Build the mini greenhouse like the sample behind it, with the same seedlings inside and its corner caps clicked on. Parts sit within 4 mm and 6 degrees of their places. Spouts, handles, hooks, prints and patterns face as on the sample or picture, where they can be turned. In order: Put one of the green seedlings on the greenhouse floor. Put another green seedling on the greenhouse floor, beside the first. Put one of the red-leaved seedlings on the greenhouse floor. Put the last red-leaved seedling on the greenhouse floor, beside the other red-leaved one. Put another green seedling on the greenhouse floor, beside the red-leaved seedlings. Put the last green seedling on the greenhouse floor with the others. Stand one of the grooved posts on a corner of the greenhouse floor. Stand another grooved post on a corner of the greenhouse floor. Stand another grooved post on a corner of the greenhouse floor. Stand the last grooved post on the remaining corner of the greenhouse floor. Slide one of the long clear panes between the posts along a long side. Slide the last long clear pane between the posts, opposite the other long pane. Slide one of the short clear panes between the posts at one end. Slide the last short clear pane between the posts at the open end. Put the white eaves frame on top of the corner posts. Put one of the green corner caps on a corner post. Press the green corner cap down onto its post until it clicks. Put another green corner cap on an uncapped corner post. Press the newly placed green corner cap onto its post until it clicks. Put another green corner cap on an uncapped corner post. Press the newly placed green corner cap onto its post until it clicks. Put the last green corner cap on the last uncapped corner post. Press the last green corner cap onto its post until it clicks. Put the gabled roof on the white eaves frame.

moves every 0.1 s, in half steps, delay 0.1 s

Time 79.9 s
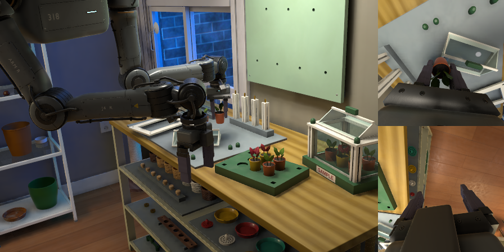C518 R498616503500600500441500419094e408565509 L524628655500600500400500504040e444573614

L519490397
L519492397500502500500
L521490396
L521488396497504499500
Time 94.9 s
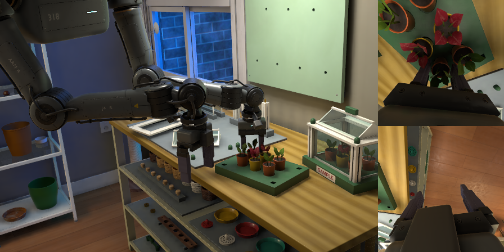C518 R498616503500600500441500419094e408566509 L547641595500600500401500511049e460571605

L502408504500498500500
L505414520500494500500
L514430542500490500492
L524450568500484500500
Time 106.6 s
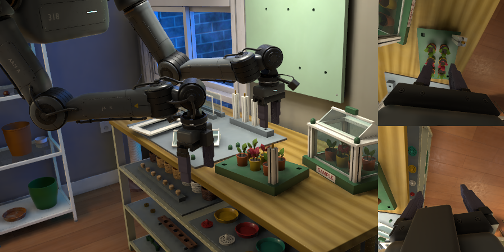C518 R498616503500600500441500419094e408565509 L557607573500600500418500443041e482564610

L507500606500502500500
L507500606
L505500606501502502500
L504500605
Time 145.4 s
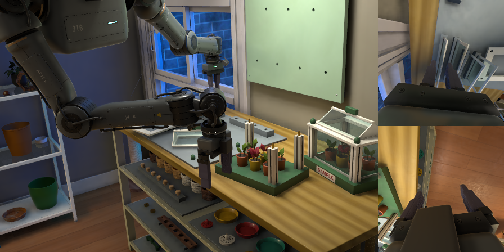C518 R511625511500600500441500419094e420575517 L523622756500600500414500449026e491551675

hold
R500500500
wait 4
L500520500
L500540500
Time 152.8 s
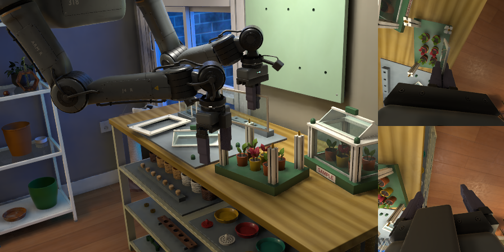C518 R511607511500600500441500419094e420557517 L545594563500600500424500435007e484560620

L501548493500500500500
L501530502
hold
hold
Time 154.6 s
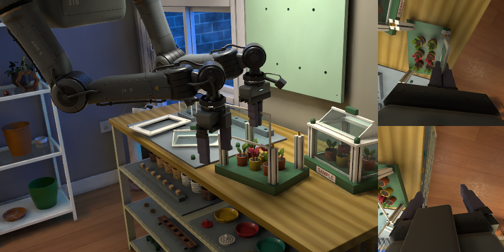C518 R511607511500600500441500419094e420557517 L545605561500600500425500434007e480561617

L502520499
L500542500
L497554499
L500558500
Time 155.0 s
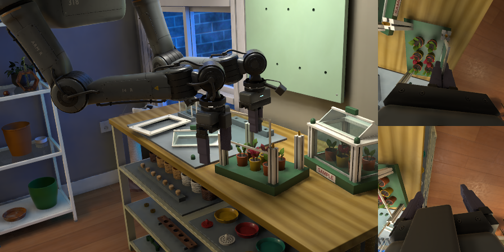C518 R511607511500600500441500419094e420557517 L545613561500600500425500434007e477562613

L502560499
L502560499
L502554499
L502548499
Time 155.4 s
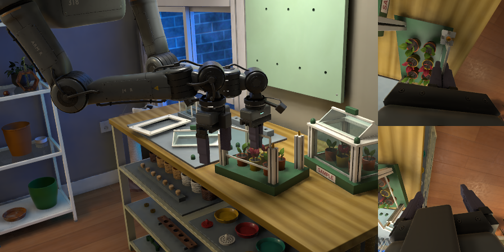C518 R511607511500600500441500419094e420557517 L545626561500600500425500434007e472562606

L500538500
L498524501
L498512501
hold
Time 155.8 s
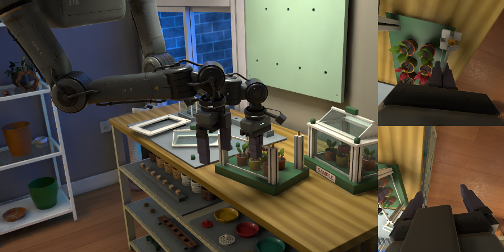C518 R511607511500600500441500419094e420557517 L545632561500600500425500434007e470562603

hold
hold
L500500500500500500510
L500500500500500500508
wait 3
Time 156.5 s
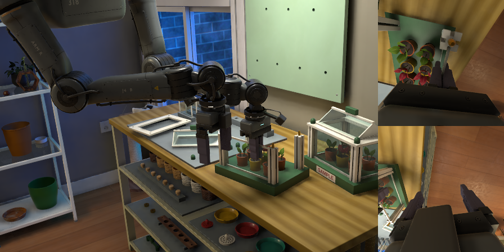C518 R511607511500600500441500419094e420557517 L545632560500600500425500434013e470562603

hold
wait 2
L503470501
L503438501
L502418504
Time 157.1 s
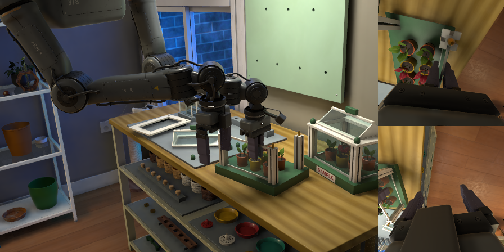C518 R511607511500600500441500419094e420557517 L545628560500600500425500434015e472562606

L497414508
L493430532
L490450563499502503511
L485476588499504503500e468506562
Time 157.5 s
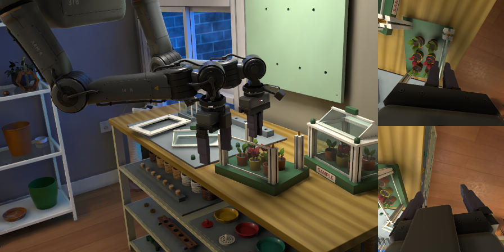C518 R511607511500600500441500419094e420557517 L544611566500600500425500434015e476563620

L482494600500504500500e450506558
L480502605e445502551
L483504606500502500500
L483506606501504502500
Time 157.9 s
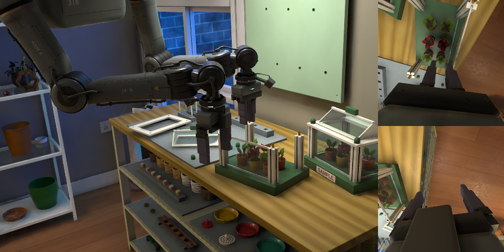C518 R511607511500600500441500419094e420557517 L541609588500600499423500436026e464563630

L480506605
L483506606502502499500
L483506606502504499500
L482506604
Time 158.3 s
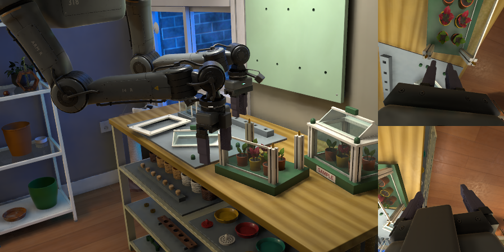C518 R511607511500600500441500419094e420557517 L536610612500600500422500438026e452563633

L482506604500502500500
L482506604500502500500
L482506604502504499500
L483504606
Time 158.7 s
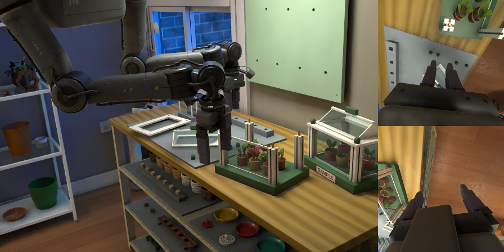C518 R511607511500600500441500419094e420557517 L532612635500600499420500439026e445563629

L485504605501502502500
L485506605501504502500
L485506605
L484504604502502499500
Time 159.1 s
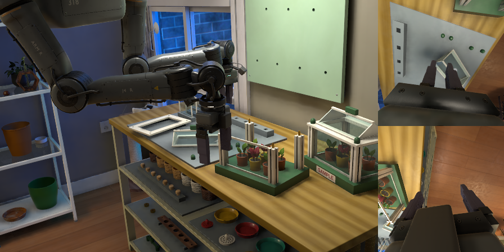C518 R511607511500600500441500419094e420557517 L528613659500600499419499442026e449564625

L485504605502502499500
L482504604500504500500
L482504604
L483504606503502501500
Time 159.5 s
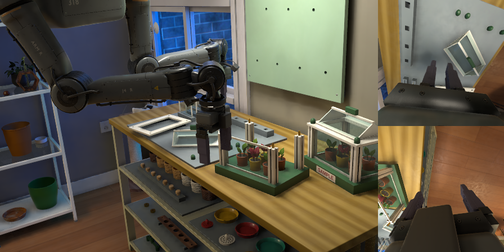C518 R511607511500600500441500419094e420557517 L524614682500600499418499443026e458564628

L483504606503504501500
L483504606
L483504606502502499500
L482504604502502499500
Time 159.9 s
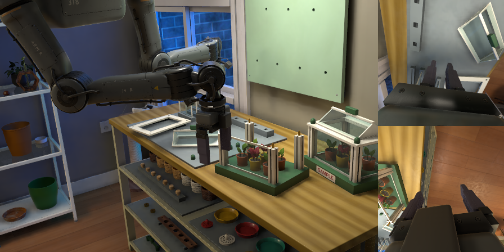C518 R511607511500600500441500419094e420557517 L520615706500600499416499445026e468562637

L482504604500504500500
L483504606
L483504606503502501500
L482508604503502501500
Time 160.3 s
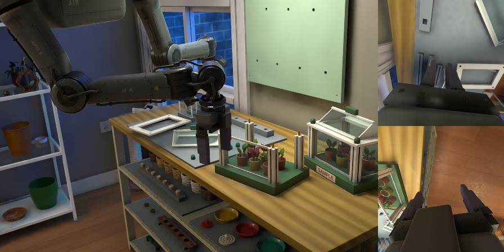C518 R511607511500600500441500419094e420557517 L516616730500600499415499447026e478555652

L481514598502502499500
L487524573502502499500
L493532541
L496524515
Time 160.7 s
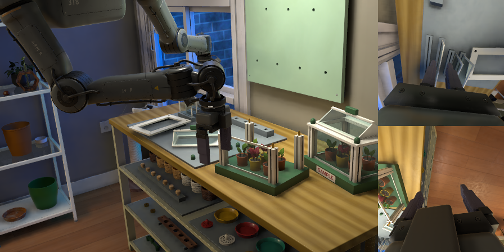C518 R511607511500600500441500419094e420557517 L513620748500600499414500449026e483545667

hold
hold
hold
hold
hold
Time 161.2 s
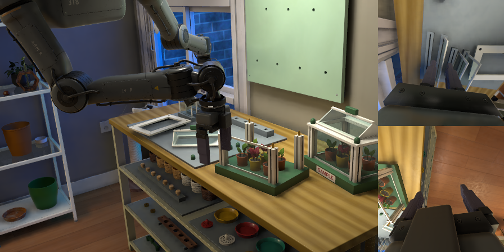C518 R511607511500600500441500419094e420557517 L512622749500600500414500448026e483544667

hold
L500518500
L500540500500502500500
L498554501
L498556501
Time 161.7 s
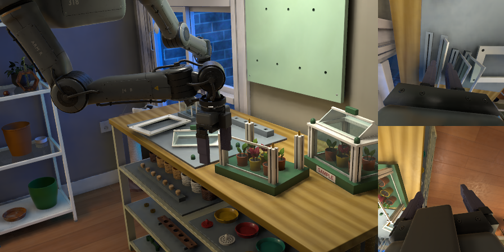C518 R511607511500600500441500419094e420557517 L512630749500600500414500449026e484541671

L498546501
L500532500
L500516500
hold
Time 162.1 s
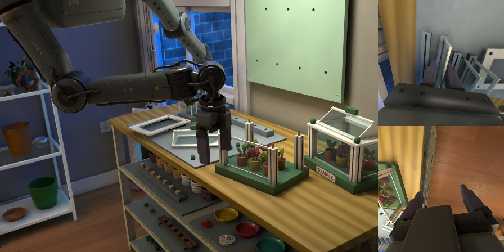C518 R511607511500600500441500419094e420557517 L512638749500600500414500449026e485534678

hold
L500500500500500500474
hold
hold
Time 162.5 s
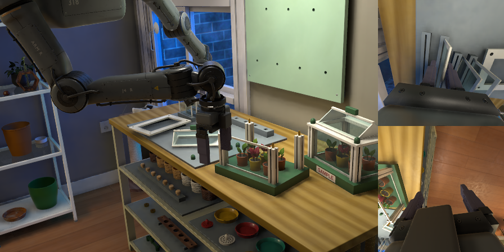C518 R511607511500600500441500419094e420557517 L512638749500600500414500449020e485534678

hold
hold
hold
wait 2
L501478502
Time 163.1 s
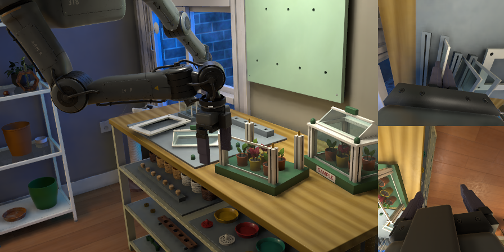C518 R511607511500600500441500419094e420557517 L512638749500600500414500449007e485534678

L501454502
L501442493
L506430481501498502500
L516430459
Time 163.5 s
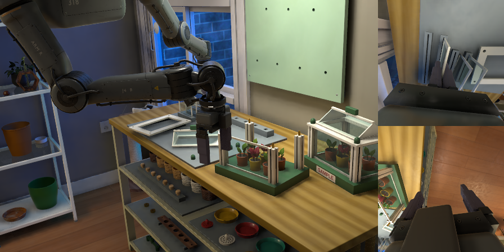C518 R511607511500600500441500419094e420557517 L512625747500600500414500449007e484545666

L527446431
L533464408498498501500
L535476398498496501500
L537482397
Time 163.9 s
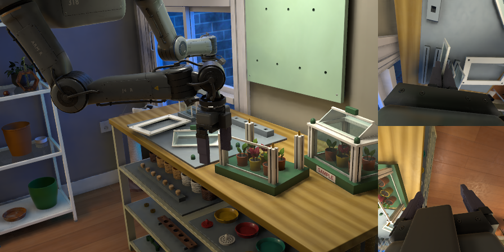C518 R511607511500600500441500419094e420557517 L519615729500600501415500447007e479555651

L537484397498498501500
L535484398498496501500
L533484399500496500500e462520454
L535486398e463516460
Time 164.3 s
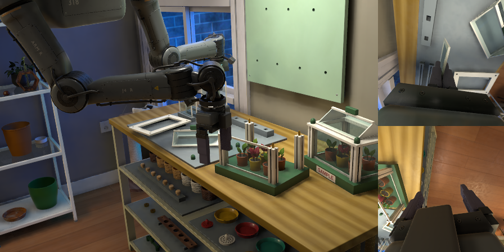C518 R511607511500600500441500419094e420557517 L527611707500600500416500445007e471561640

L535486398498496501500
L535484398
L533482399500498500500
L533484399500496500500
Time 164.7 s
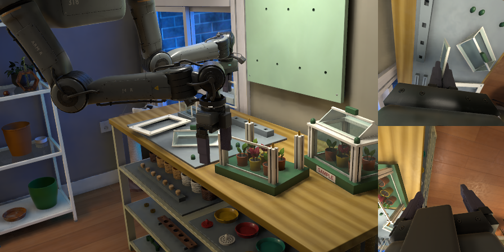C518 R511607511500600500441500419094e420557517 L535608684500600500418500443007e464562636

L535484398
L536484400500496500500
L536484400
L534484401498498501500
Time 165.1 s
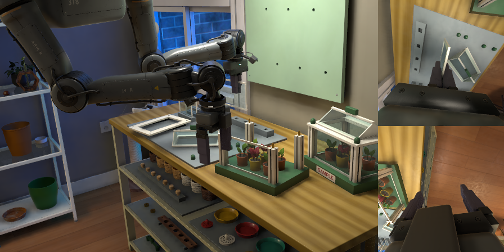C518 R511607511500600500441500419094e420557517 L543604661500600501419500441007e462562637

L536482400498496501500
L537482402500496500500
L536482400500498500500
L536482400500498500500
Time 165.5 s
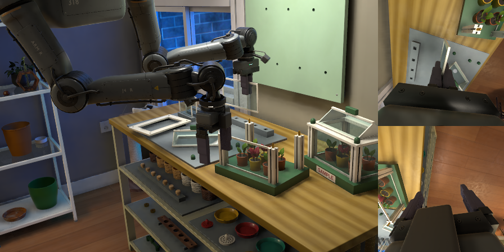C518 R511607511500600500441500419094e420557517 L551600638500600500421500439007e467561639

L536482400500496500500
L536482400
L536482400500498500500
L536482400500496500500
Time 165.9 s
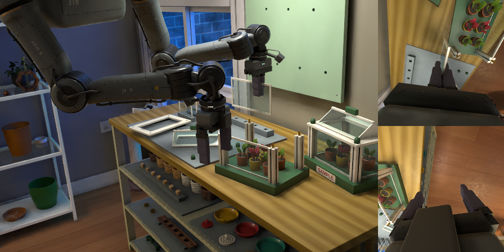C518 R511607511500600500441500419094e420557517 L559596616500600501422500437007e478560636

L536482400
L536482400497498499500
L536484400497496499500
L531496409
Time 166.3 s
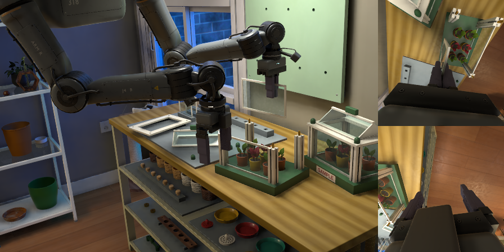C518 R511607511500600500441500419094e420557517 L567593593500600500424500435007e490558626

L524514430500498500500
L515532457
L506546484
L499542498
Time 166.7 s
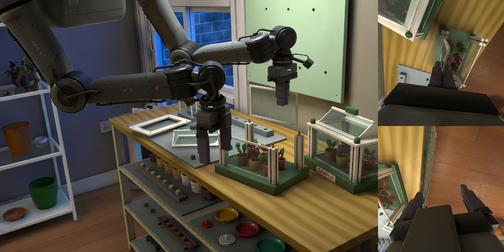C518 R511607511500600500441500419094e420557517 L571599583500600500424499434007e493557617

L498520501
hold
hold
hold
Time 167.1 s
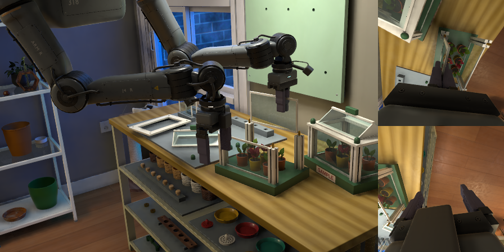C518 R511607511500600500441500419094e420557517 L571602583500600500424500435007e492557615

hold
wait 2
L500502500496500497500
L499504503496498495500
L497506504
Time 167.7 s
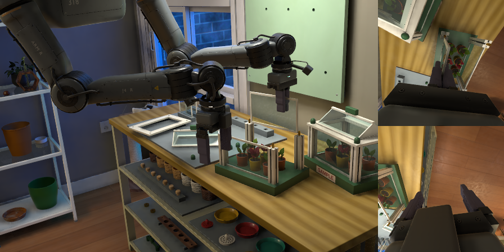C518 R511607511500600500441500419094e420557517 L571602583502600498425500434007e490558615

L497508504
L500512500503500501500
L501514497504500505500
L503508496
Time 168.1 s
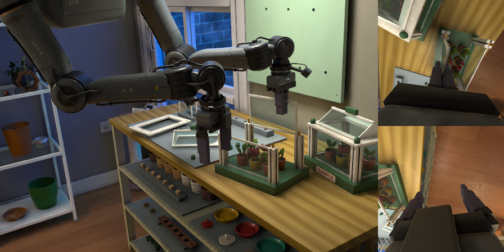C518 R511607511500600500441500419094e420557517 L571605583500600499425500434007e491558614

L502502499501500502500
hold
hold
L500520500
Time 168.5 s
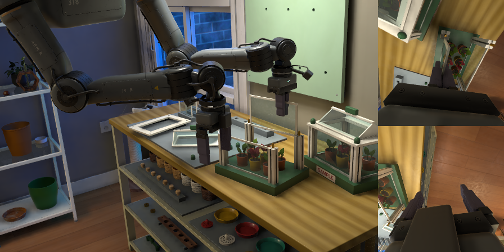C518 R511607511500600500441500419094e420557517 L571605583500600500425500434007e491558614

L500542500
L499554498
L502558499
L502560499
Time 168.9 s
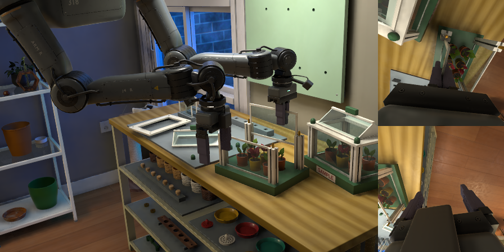C518 R511607511500600500441500419094e420557517 L571616583499600500425499434007e489558608

L500558500
L500554500
L500550500
L500538500
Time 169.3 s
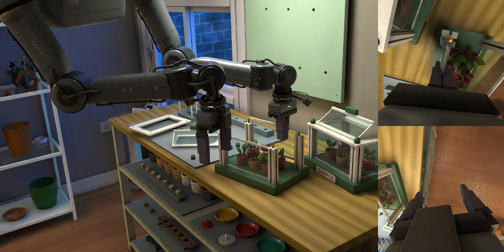C518 R511607511500600500441500419094e420557517 L571629583499600500425499434007e488557601

L500524500
L500510500
hold
hold
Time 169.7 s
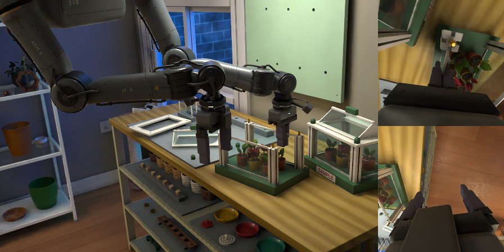C518 R511607511500600500441500419094e420557517 L571632583500600500425500434007e488557600

L500500500500500500510
L500500500500500500508
hold
hold
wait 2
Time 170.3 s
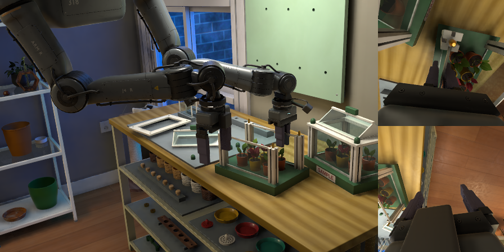C518 R511607511500600500441500419094e420557517 L571632583500600500425500434017e488557600

hold
hold
hold
hold
hold
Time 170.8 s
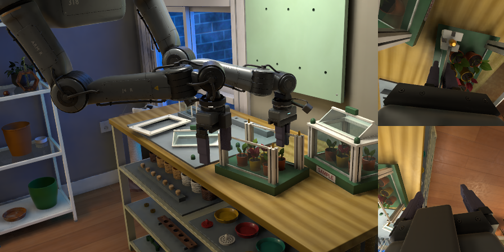C518 R511607511500600500441500419094e420557517 L571632583500600500425500434015e488557600

L500470500
L500438500
L502418504
L496412511500500500504
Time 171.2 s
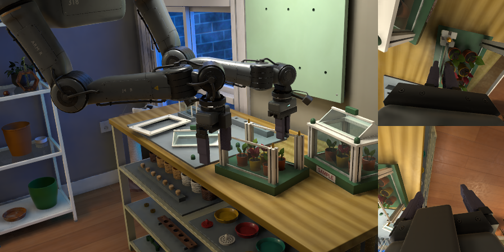C518 R511607511500600500441500419094e420557517 L571621583500600500425500434015e488558605

L484428532500502500500
L470452561501504502500
L459478585501504502500
L456496597500504500500e443516557
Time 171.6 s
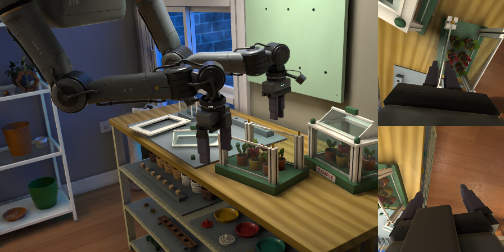C518 R511607511500600500441500419094e420557517 L565609595500600500423500436019e484560620

L453504601501504502500e435514545
L453506601501504502500e439510539
L455504600500504500500
L455506600500504500500
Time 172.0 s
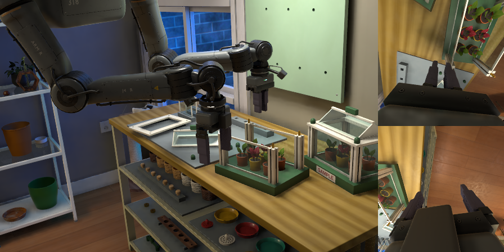C518 R511607511500600500441500419094e420557517 L555610618500600500421500438019e470563629

L455506600500504500500
L454506598501504502500
L454506598501504502500
L455506600500504500500
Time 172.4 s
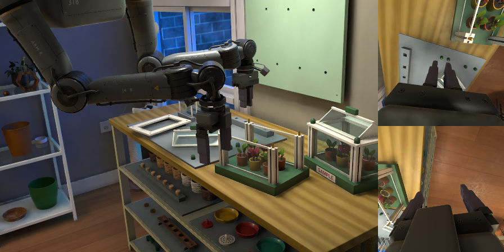C518 R511607511500600500441500419094e420557517 L544611640500600499419499441019e459563630

L455506600502504499500
L455506600503506501500
L454504598
L454504598500504500500
